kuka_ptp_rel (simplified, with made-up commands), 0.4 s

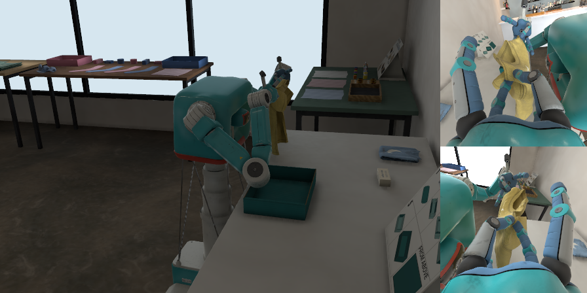R joints 53 28 -21 144 -107 57 -38, 272 19 326, 3 100 -7, 82 -6 -56, 0, tips 0 -7 123, 76 0 122, 0 7 124, -76 0 122. L joints 6 61 33 143 -44 55 -80, 265 214 315, 17 -98 -8, -79 -18 59, 0, tips 0 6 123, 75 0 122, 0 -7 125, -83 0 119. Torso joints 350. Base. Camera 699 -1791 781, -33 88 -35, 94 34 -4

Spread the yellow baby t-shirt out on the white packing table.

R: PTP_REL {A1 -0.07, A2 -0.37, A3 0.56, A4 -0.12, A5 0.39, A6 0.72, A7 -0.41}
R: GRIP(0.5)
L: PTP_REL {A1 0.73, A2 0.08, A3 0.20, A4 -0.09, A5 0.67, A6 -0.10, A7 0.18}
L: GRIP(0.0)
